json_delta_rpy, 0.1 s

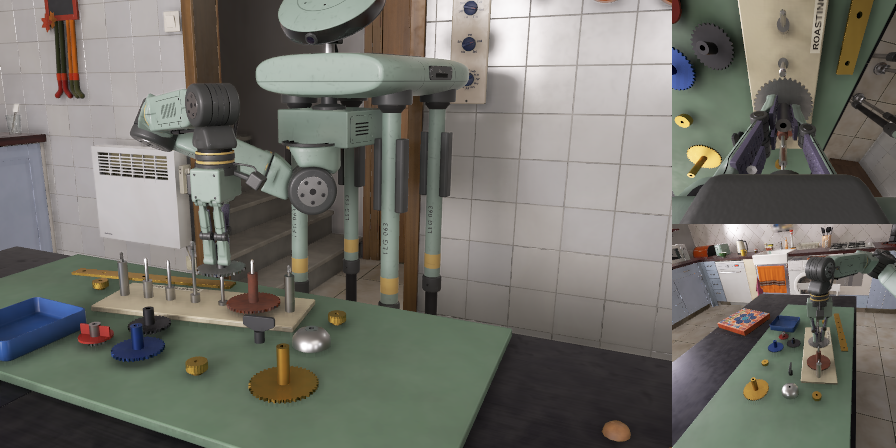R 610 103 118, 0 0 -100, -93 -36 0, 15. Base. Camera 1258 811 395, -79 -57 -24, -58 81 0

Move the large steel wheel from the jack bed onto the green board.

{"arm": {"position": {"x": 2.5, "y": 1.7, "z": 14.7}, "grip": 0.00}}
